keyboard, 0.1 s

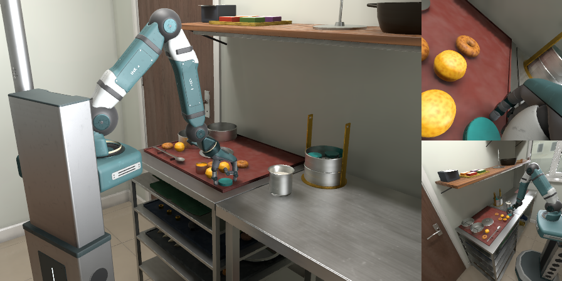R 44 614 1374, 0 100 0, 91 0 41, 40, tips 15 9 124, 15 85 125, 7 43 74. Base. Camera 636, -1 32 95, 100 2 0

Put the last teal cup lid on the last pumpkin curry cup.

> x7
